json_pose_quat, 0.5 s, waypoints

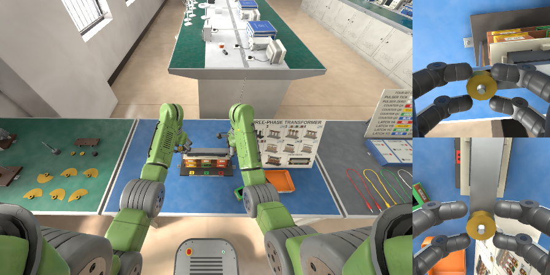R 544 -134 1009, 0 0 -100, 100 8 0, 23, tips 19 -19 130, 18 19 130, -18 19 130, -18 -19 131. L 546 134 1008, 0 0 -100, -14 -99 0, 16, tips 19 16 131, 18 -16 130, -18 -16 131, -18 16 131. Base. Head 0 52. Camera 109 0 1676, 61 0 -79, 0 -100 0
{"right": {"position": [0.544, -0.134, 1.009], "rotation": [0.000, -0.677, -0.736, -0.002], "gripper": 0.023, "thumb": [0.019, -0.019, 0.130], "index": [0.018, 0.019, 0.130], "middle": [-0.018, 0.019, 0.130], "ring": [-0.018, -0.019, 0.131]}, "left": {"position": [0.546, 0.134, 1.008], "rotation": [0.001, -0.998, 0.068, 0.000], "gripper": 0.016, "thumb": [0.019, 0.016, 0.131], "index": [0.018, -0.016, 0.130], "middle": [-0.018, -0.016, 0.131], "ring": [-0.018, 0.016, 0.131]}, "base": [0.000, 0.000, 0.000], "head": [0.000, 0.909]}

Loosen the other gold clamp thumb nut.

{"right": {"position": [0.544, -0.135, 1.009], "rotation": [0.000, -0.864, -0.503, -0.001], "gripper": 0.007, "thumb": [0.019, -0.013, 0.130], "index": [0.018, 0.010, 0.130], "middle": [-0.018, 0.010, 0.131], "ring": [-0.018, -0.010, 0.131]}, "left": {"position": [0.546, 0.134, 1.009], "rotation": [0.001, -0.987, 0.159, 0.001], "gripper": 0.006, "thumb": [0.019, 0.009, 0.131], "index": [0.018, -0.014, 0.131], "middle": [-0.018, -0.007, 0.131], "ring": [-0.018, 0.007, 0.131]}}
